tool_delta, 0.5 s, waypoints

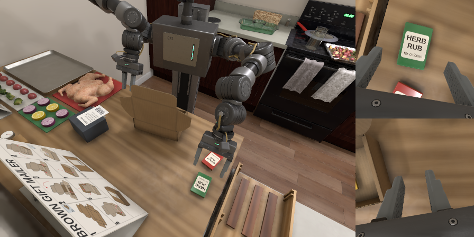R -205 498 684, -15 92 -36, -93 -1 37, 30. L 145 552 309, -20 90 -39, -89 0 45, 88. Base. Camera 642, 5 71 70, 100 -6 0

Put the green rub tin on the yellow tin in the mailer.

R500500500500500500500 L512502507500500500500
